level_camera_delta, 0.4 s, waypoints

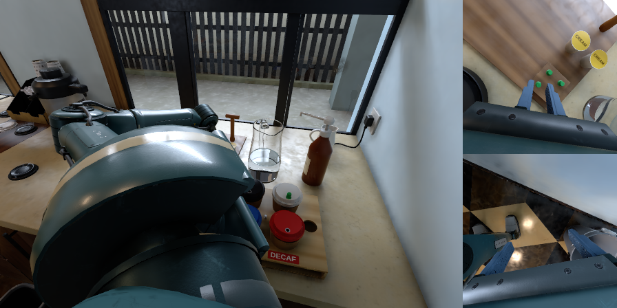R 181 931 -404, 1 100 -1, 36 -1 -93, 110. L -91 481 628, -7 94 33, 97 -1 24, 25. Base. Head 70 36. Camera 1419, 0 59 80, 100 0 0

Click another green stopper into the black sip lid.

R500500500 L500535499 B500500500
